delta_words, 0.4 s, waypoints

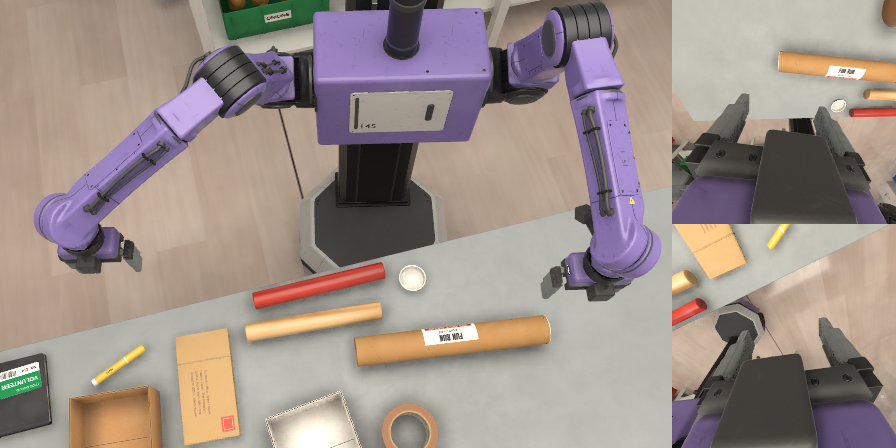R -426 1147 397, 0 100 0, -100 0 -3, 94. L 415 1090 330, 0 100 0, -100 0 -3, 94. Base. Camera 1377, 0 92 38, 100 0 0

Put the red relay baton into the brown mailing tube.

R right 60 down 24 ccw 22 close 32 L right 0 B500500500
